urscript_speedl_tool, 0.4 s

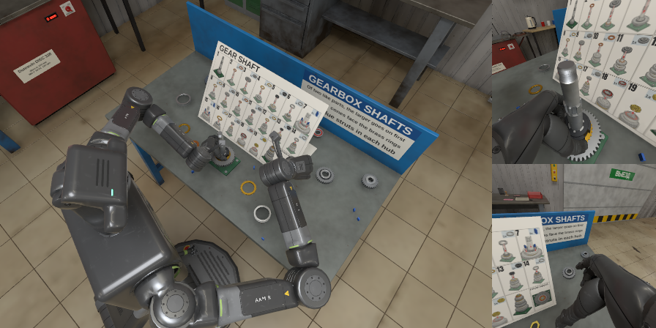R 160 869 513, -8 87 49, 99 0 17, 69, tips 15 -10 124, 15 104 124, 6 44 74, -10 40 66, -21 39 59. L -113 1062 684, 47 87 17, 35 0 -94, 39, tips 15 -9 125, 15 -81 126, 6 -45 63, -10 -43 56, -22 -42 51. Base. Camera 1924, -1 86 51, 100 1 0

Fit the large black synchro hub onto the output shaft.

speedl(in_tool([0.000, 0.000, 0.000, 0.00, 0.00, 0.00]), a=5) # right
rq_move(72) # right
set_thumb([0.000, 0.000, 0.000]) # right
set_index([0.000, 0.000, 0.000]) # right
set_middle([0.000, 0.000, 0.000]) # right
set_ring([0.000, 0.000, 0.000]) # right
set_little([0.000, 0.000, 0.000]) # right
speedl(in_tool([0.000, 0.000, 0.000, 0.00, 0.00, 0.00]), a=5) # left
rq_move(118) # left
set_thumb([-0.001, 0.024, 0.000]) # left
set_index([0.000, -0.029, 0.000]) # left
set_middle([0.000, 0.003, 0.013]) # left
set_ring([0.000, 0.003, 0.005]) # left
set_little([0.000, 0.000, 0.000]) # left
set_base([0.000, 0.000, 0.000])
